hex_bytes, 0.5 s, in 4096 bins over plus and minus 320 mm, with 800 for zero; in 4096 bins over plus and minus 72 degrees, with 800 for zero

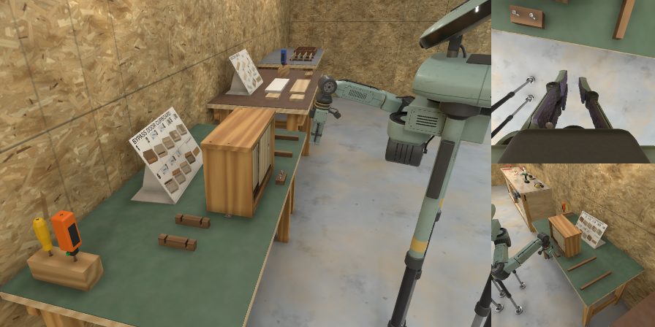R 295 581 1394, -14 99 2, 12 0 99, 20. Base. Camera 731, -1 45 89, 100 2 0

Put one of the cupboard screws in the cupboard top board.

800800800800800800D56854A7B772
